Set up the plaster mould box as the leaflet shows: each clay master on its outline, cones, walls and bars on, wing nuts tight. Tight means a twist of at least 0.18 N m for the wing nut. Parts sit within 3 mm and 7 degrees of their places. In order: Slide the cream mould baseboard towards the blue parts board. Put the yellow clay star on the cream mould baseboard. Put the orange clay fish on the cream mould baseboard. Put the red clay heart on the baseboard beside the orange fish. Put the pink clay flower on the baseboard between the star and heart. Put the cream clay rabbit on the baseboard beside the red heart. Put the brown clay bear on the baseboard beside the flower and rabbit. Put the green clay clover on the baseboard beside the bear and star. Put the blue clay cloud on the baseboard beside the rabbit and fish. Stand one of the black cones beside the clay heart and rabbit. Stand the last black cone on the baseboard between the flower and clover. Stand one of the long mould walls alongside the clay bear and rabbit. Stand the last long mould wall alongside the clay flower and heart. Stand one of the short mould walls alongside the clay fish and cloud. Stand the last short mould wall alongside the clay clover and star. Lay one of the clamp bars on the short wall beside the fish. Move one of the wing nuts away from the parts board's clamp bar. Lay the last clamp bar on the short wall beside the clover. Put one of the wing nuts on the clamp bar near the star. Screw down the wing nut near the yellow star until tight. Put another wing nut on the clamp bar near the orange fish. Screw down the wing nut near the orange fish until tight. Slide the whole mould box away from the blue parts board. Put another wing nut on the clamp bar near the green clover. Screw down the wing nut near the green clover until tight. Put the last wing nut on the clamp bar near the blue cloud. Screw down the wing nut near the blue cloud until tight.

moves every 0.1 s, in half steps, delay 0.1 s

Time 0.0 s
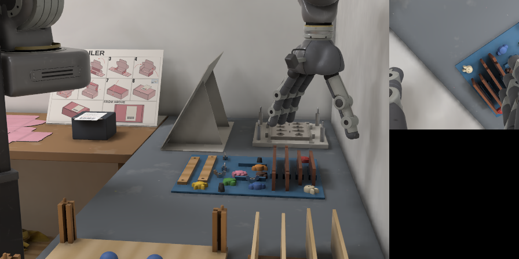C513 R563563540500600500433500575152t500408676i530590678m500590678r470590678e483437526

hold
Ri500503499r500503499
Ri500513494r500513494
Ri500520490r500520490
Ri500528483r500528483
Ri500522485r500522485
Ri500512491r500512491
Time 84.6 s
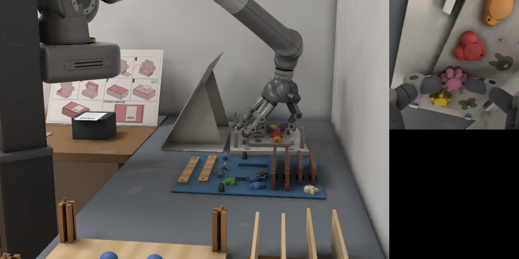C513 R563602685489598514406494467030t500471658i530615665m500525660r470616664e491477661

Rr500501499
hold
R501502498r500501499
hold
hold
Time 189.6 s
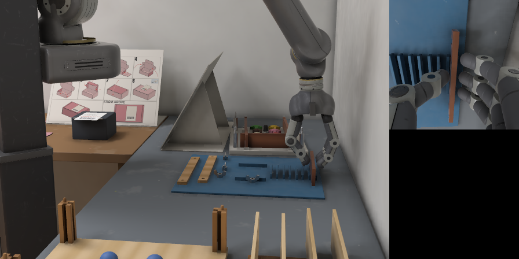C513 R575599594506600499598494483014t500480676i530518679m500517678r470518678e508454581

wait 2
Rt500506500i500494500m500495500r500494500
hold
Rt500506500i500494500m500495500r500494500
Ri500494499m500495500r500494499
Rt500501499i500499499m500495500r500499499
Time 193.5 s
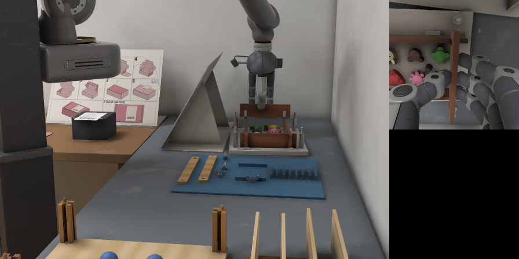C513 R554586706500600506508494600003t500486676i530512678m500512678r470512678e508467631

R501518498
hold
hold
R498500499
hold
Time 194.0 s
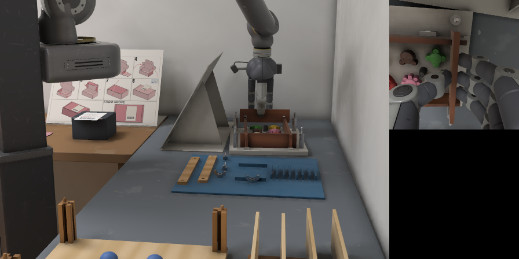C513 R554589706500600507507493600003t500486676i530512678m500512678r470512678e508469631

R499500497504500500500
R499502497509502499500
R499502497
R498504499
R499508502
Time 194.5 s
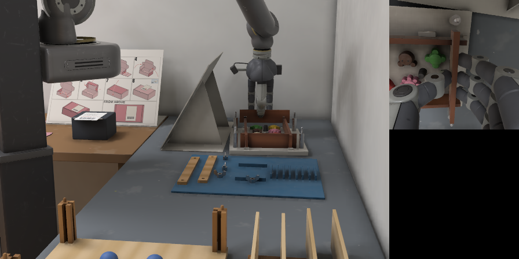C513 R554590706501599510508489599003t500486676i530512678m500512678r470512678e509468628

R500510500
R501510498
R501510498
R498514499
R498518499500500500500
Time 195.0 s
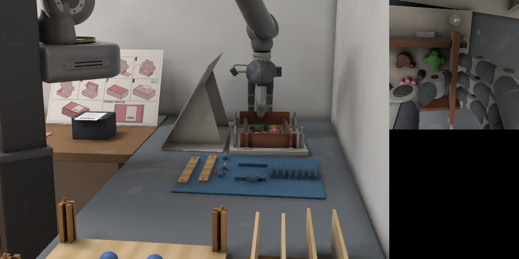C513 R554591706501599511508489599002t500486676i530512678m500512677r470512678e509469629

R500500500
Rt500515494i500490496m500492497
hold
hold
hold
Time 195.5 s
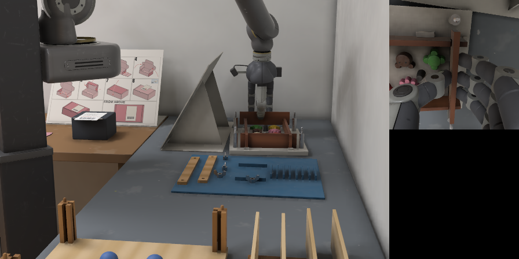C513 R554591706501599511508489599003t500486676i530512678m500512678r470512678e509469629

hold
R499492497
R499486497
hold
R500496500
hold
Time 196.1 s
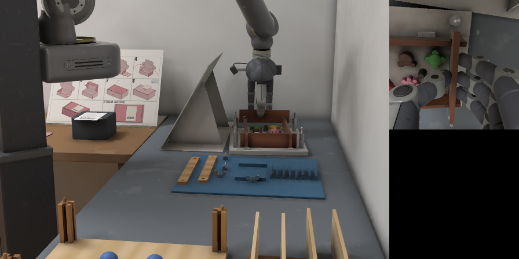C513 R554589706501599511508489599003t500486676i530512678m500512678r470512678e509467628

hold
R502500501
R504502502498500499500
hold
R502502501498500499500
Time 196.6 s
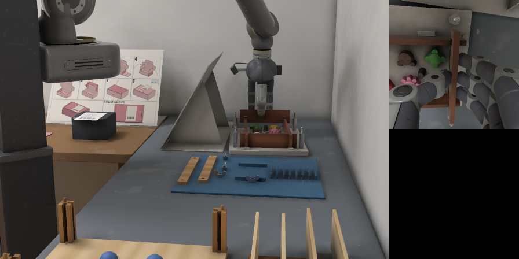C513 R555590706501600510508490599003t500486676i530512678m500512678r470512678e509468629

R500506500
R500508500
R500510500
R500510500
R497510501
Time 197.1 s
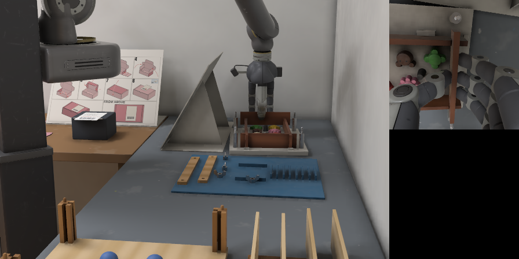C513 R555592706501600509508491599003t500486676i530512678m500512678r470512678e509469630

R499510502
R500510500
R501510498
R500510500r500490496
R500510500
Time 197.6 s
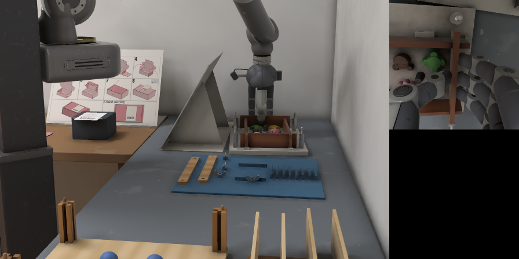C513 R555595706501600509508491599003t500486676i530512678m500512678r470512678e509471631

R500508500
hold
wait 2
Rt500508497i500495498m500496499r500495498
Rt500501500i500499500m500499500r500499500
Rt500498500i500502500m500501500r500502500
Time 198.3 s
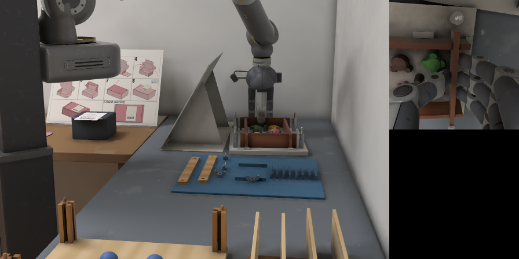C513 R555596706501600509508491599003t500486676i530512678m500512678r470512678e509472631

Rt500497500i500503500m500503500r500503500
Rt500497499i500504499m500504499r500504499
Rt500497500
Rt500498500i500503500m500502500r500503500
hold
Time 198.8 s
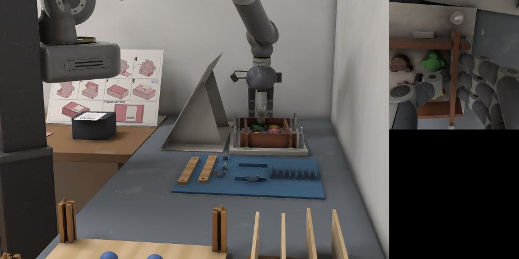C513 R555596706501600509508491599010t500482676i530516678m500516677r470516678e509472631

Rt500499500r500501500
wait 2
R500488500
R499476497
R494468489500506500500
R488468482500510500500
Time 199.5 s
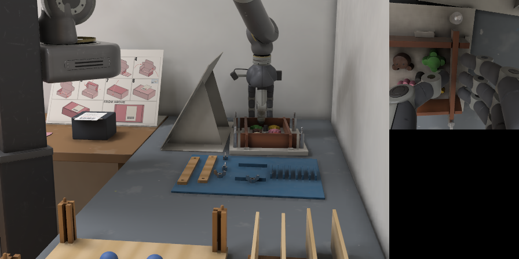C513 R555592706502600509509491599013t500481676i530517678m500517678r470518678e509468629

R485476479500510500500
R487486479499510502500
hold
R499500497
R500500500
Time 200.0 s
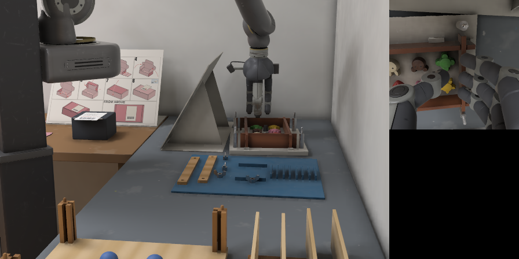C513 R552588701502600509516491598013t500481676i530517678m500517678r470518678e508462627

hold
Rt500499500i500501500m500501501
Rt500489504i500516504m500511504r500515504
Rt500470507i500552505m500534507r500548506
Rt500442504i500584492m500552503r500581494
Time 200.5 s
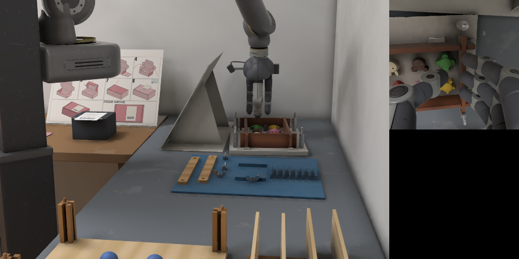C513 R552588701502600509516491598034t500471680i530535683m500529682r470534683e508462627

Rt500437497i500586477m500561496r500586478
Rt500452493m500544493r500553480
Rt500475493i500527483r500523487
Rt500488495i500512491r500513490
hold
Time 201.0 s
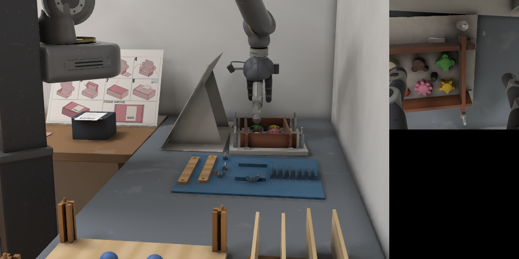C513 R552588701502600509516491598152t500410677i530621660m500590678r470616664e508462627

R501500498t500501499m500496500r500509493
R502500490500504500500t500511500m500488500
R504498480500506500500t500512500m500488500
R507496468500510500500t500511499m500489499
R508494456499514502500t500508499m500489499
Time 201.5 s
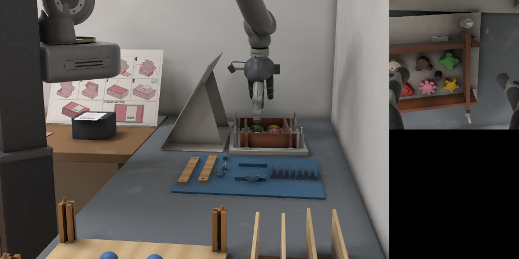C513 R552588698502600509519491598136t500419677i530625657m500578678r470625657e508461625

R509494443499518502500t500507500m500488500
R508494434497522501500t500506500m500487500e501476461
R508492425497526501500t500506500m500487501
R504494419499528502500t500507499m500488500
R500496418499530502500t500508500m500488500
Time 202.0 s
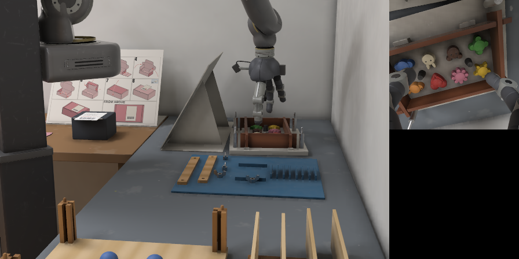C513 R555586678503600507542492590105t500430676i530625657m500558678r470625657e507453613

R497500416497532501500t500509500m500488500
R489502417497532501500t500509500m500488494
R485504418499534502500t500510500m500488489
R481506418499534502500t500510500m500487483
R473508419497534501500t500510500m500489488
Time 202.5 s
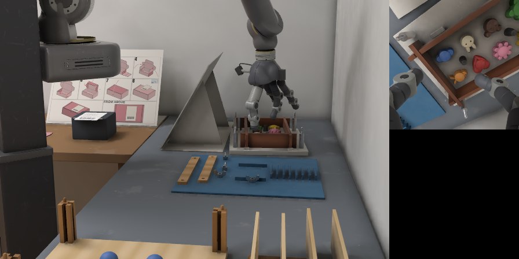C513 R552587655504600505569493572072t500442676i530625657m500538667r470625657e503444604

R465506424497534501500t500510500m500490493
R459506428499536502500t500511493m500491498
R454506430499536502500t500512488m500494499
R449508435497536501500t500512484m500496499e475472492
R443508441498534499500t500512487
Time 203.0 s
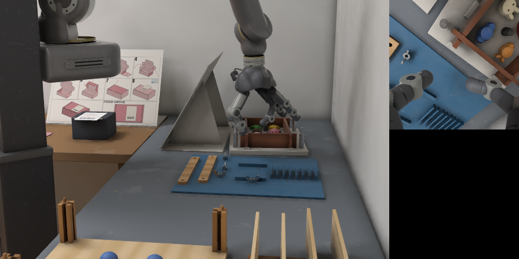C513 R540589635505600503590494544043t500460666i530625657m500526660r470625657e497435600

R437508445498534499500t500509492m500499500
R432508450499534502500t500507497
R430508455499532502500t500505499
R428508459498530499500t500494504m500499500
R425508462498530499500t500503501m500499500
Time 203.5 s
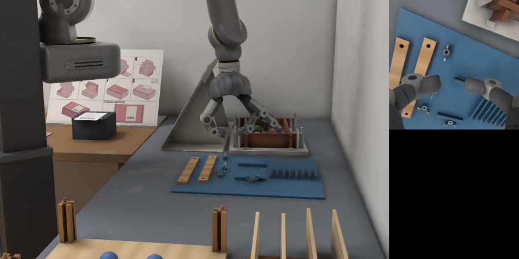C513 R523591622506600501598494516032t500470657i530625657m500525660r470625657e491429602

R423508467500530500500m500501500
R424510470500528500500m500501500
R432520476498522499500
R442528484498518499500
R455530489499514502500
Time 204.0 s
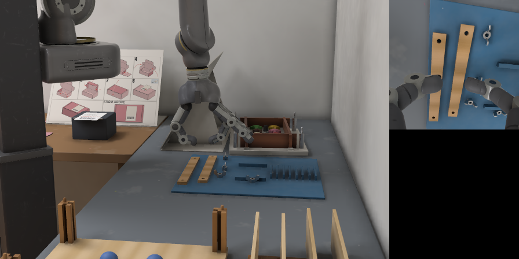C513 R501596614507600499599493489030t500472658i530625657m500525660r470625657e486428618

R467528490499510502500
R482526492500506500500
R493522497
R498512499
hold
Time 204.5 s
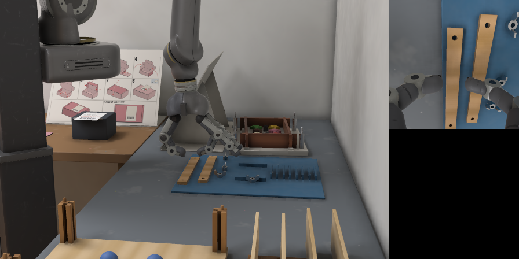C513 R497602612507600499598493484030t500472658i530625657m500525660r470625657e490434623

R500500500
hold
R500500500
R498502488
R496504474
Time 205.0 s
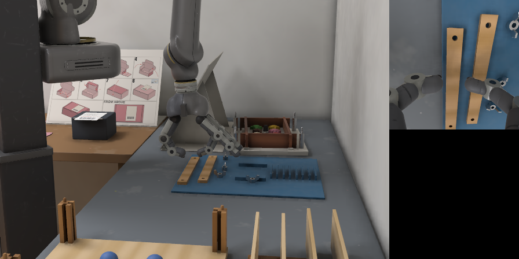C513 R497602611507600499598493484030t500472658i530625657m500525660r470625657e491435623

R494506463
R493508460
R495516470498498499500e519522502
R499524482e522530516
R501526494500500500500e520530515
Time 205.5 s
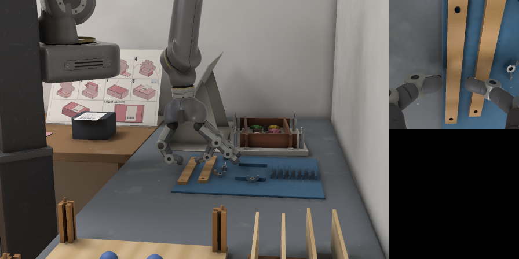C513 R495606603507600498599493485030t500472658i530625657m500525660r470625657e496440621

R499520497e515524511
R499510497
hold
hold
Rt500503499m500496500
Rt500504499m500495500
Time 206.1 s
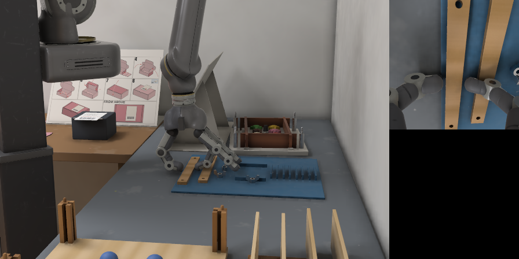C513 R495609602507600499599493485029t500472658i530625657m500525660r470625657e498443622

Rt500504500
Rt500504500m500495500
Rm500495500
Rt500503500m500495500
Rt500499499m500499499
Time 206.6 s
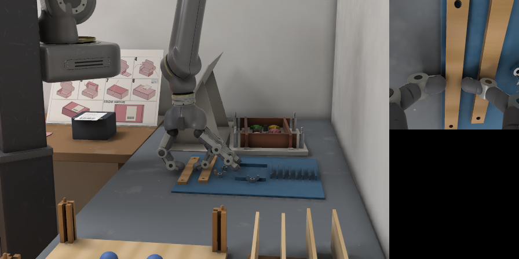C513 R495609602507600499599493485019t500477658i530625657m500519660r470625657e498443622

Rt500501498i500497502m500498498r500495504
Ri500495505r500493506
Rt500503499i500493506m500496499r500493506
Ri500492506r500492506
Ri500493505r500492506
Ri500495504m500497499r500492505
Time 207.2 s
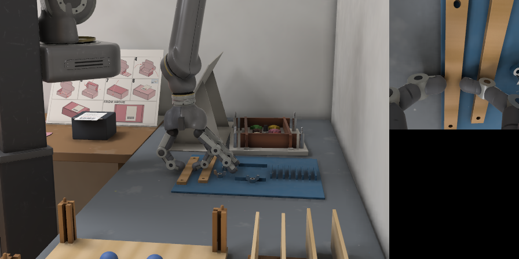C513 R495608602507600499599493485017t500477657i530616664m500518660r470615664e498443622

R500502500i500494504r500494504
Ri500495503
R500498500i500498501
R500486500i500498501
R502470501
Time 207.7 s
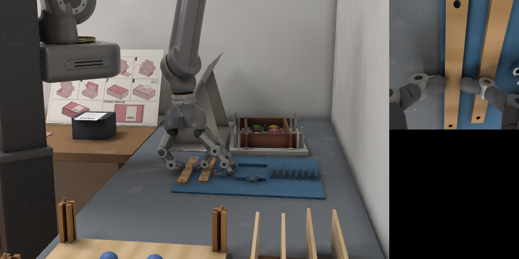C513 R495608602507600499599493485017t500477657i530609669m500517660r470608669e497441622

R515452500500492500500
R535442500499484502500
R559456499499474502500
R574474499499464502500
R584484503499458502500
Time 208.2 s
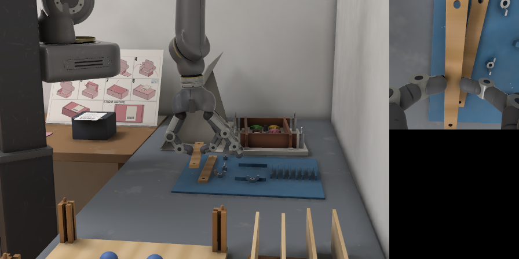C513 R503597602507600499600493497016t500477658i530608669m500517660r470608669e490430611

R590486512499452502500
R595484521501448503500e515516404
R601482534502440501500e517526418
R601482554502430501500e526536435
R595482573500426500500e532542459
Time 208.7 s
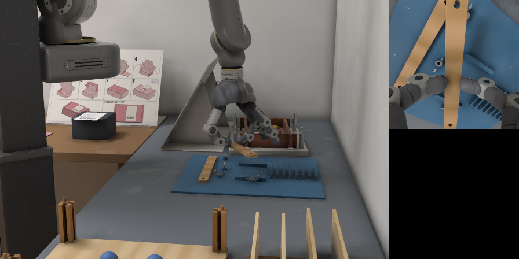C513 R531592609504600502586495551016t500477658i530608669m500517660r470608669e495434583

R584482588503424499500e533544484
R569482603503426499500e533542505
R553482611503430499500e533540520
R536490609502438496500e532538531
R525502600502448496500e530538537
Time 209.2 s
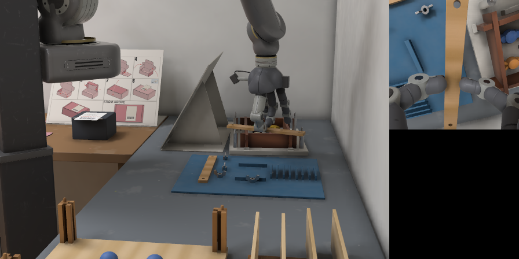C513 R551587636502600505533494594016t500477658i530608669m500517660r470608669e504446584

R515508578503462497500e523532534
R507510551503478499500
R502506525501488498500
hold
hold
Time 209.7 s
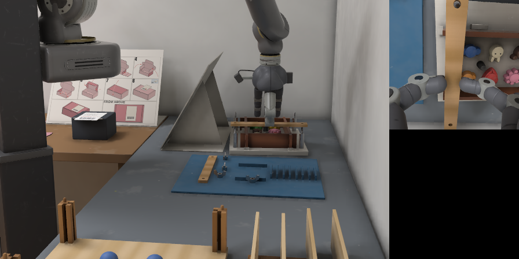C513 R554588651501600506508494600016t500477658i530608669m500517660r470608669e508451590

R498500499
R499500502497500501500
R500500504493500501500
R500502504
R499504502
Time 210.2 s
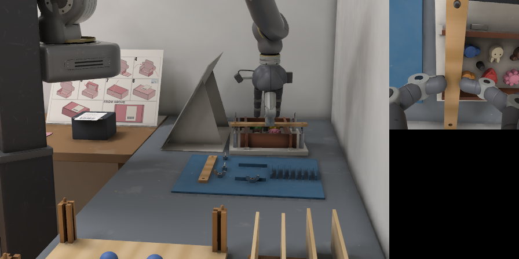C513 R554589652501600504507496600016t500477658i530608669m500517660r470608669e508452593

R501504498
R501506498
R500506500
R499506502
hold
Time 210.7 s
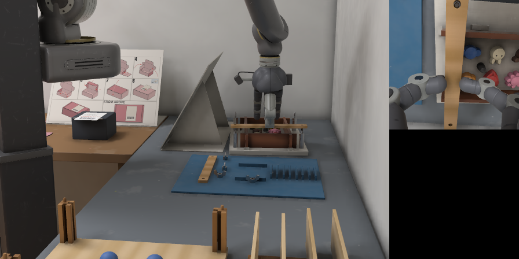C513 R554590652501600504507496600016t500477658i530608669m500517660r470608669e509453593

hold
hold
R500502500
R500506500
R500510500
R500510500
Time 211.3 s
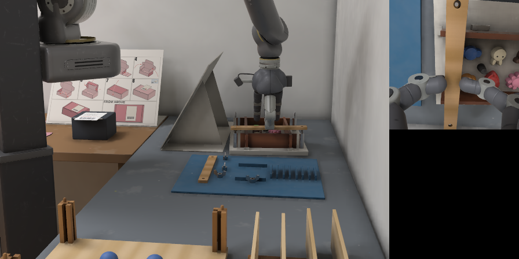C513 R554592652501600503507496600016t500477658i530608669m500517660r470608669e509454594

R498510499
R498510499
R500508500
R500504500
hold
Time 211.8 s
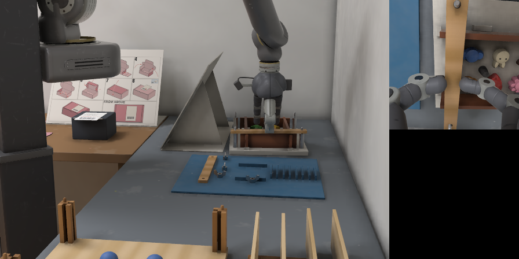C513 R554594652501600504507496600016t500477658i530608669m500517660r470608669e510455594

hold
hold
Rt500501500m500498500
Rt500500499m500499500
R500500500t500498500m500502500
Rt500497500m500503500
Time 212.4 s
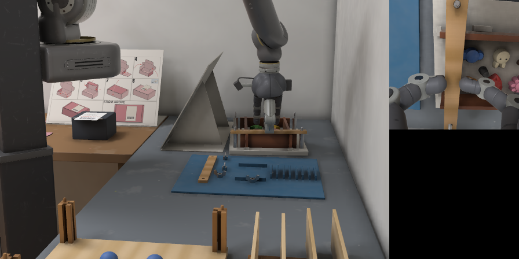C513 R554594652501600504507496600017t500477657i530608669m500517660r470608669e510455594

Ri500502499m500505500r500502499
Rt500499500i500509494r500509494
Ri500512491r500512491
Ri500512491r500512491
Ri500509493r500508493
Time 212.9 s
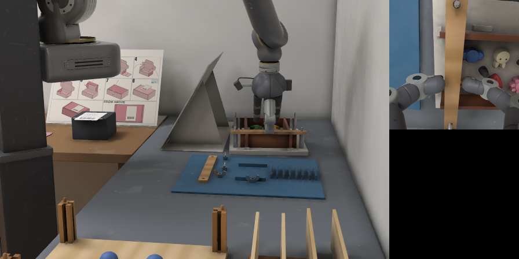C513 R554594652501600504507496600024t500475657i530619662m500522660r470619661e510455594

Rr500505496
Ri500502498
hold
Ri500501499
R499494497
R496484494
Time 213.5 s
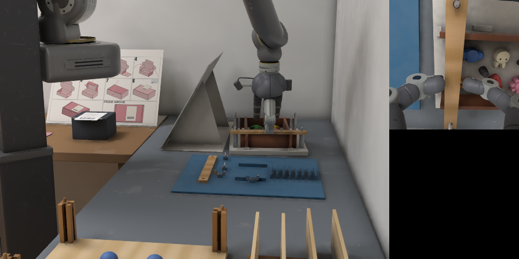C513 R554594652501600504507496600024t500475657i530624657m500522660r470624657e510454594

R483476478500496500500
R465470455500490500500
R447476430499484502500
R435490414499480502500e467460440
R429502407499480502500e466464438
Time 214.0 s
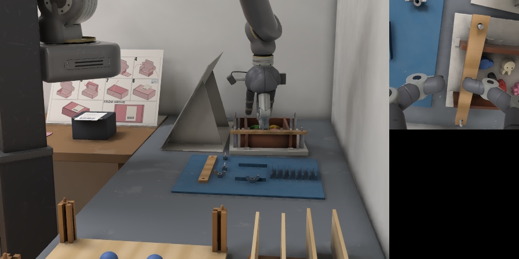C513 R545588639501600503498497600024t500475657i530625657m500522660r470624657e503444584

R428504404499480502500e464466441
R430508405499480502500
R429512407499480502500
R429520407499482502500
R431528408500482500500
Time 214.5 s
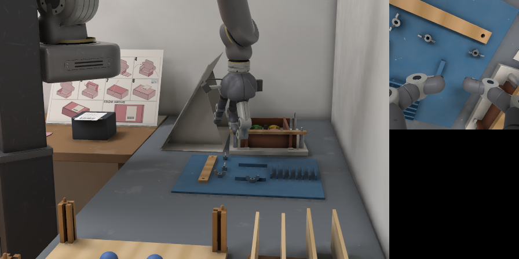C513 R525590613500600503478497598024t500475657i530625657m500522660r470624657e493436570

R431532408500480500500e483496464
R430534409499480502500
R435532414499482502500
R442528421499484502500
R452522438499488502500
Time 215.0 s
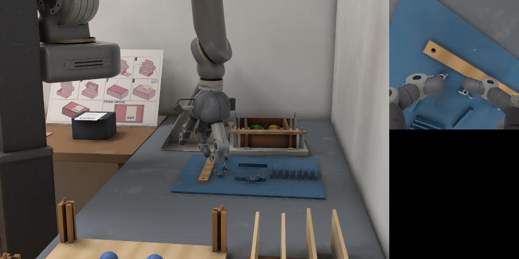C513 R506599588499600504461496592024t500475657i530625657m500522660r470624657e490435563

R465516459500492500500
R483508478498496499500
hold
hold
R500500500
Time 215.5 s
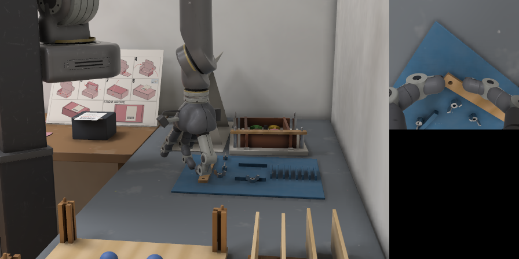C513 R499602580498600504456496590024t500475657i530625657m500522660r470624657e490436562

hold
hold
R501512503500498500500
R505526504
R505528504
R503524503
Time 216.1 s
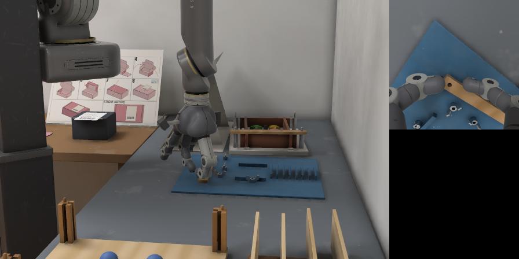C513 R500605581498600504455496589024t500475657i530625657m500522660r470624657e492439560

R502514510
R504506517
R507504520t500499503
R506504522
R504506521
